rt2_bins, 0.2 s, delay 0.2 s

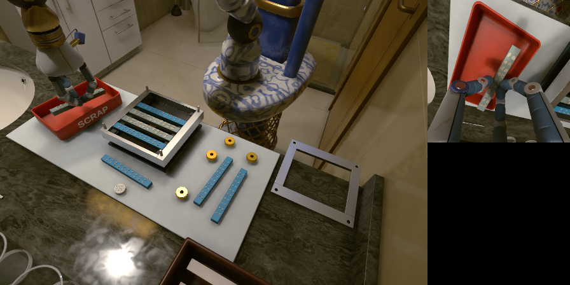R 572 -138 74, 1 0 -100, -2 100 0, 10, tips 0 -20 147, 9 7 143, -5 7 146. Camera 722 414 481, -51 -39 -77, -65 76 4

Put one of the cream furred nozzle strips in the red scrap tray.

0 127 128 115 128 128 128 255 128 128 128 129 128 129 128 128 129
